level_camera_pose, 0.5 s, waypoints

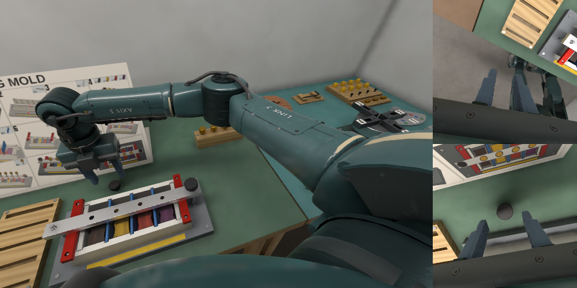R -284 402 297, 0 100 0, 95 0 32, 54. L -421 225 2, 1 100 0, 84 -1 54, 27. Base. Camera 463, 0 69 72, 100 0 0
R429600324500600500595500532054 L395556251501600500584499554027 B500500500

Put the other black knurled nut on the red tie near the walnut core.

R429611324501600500595499532054
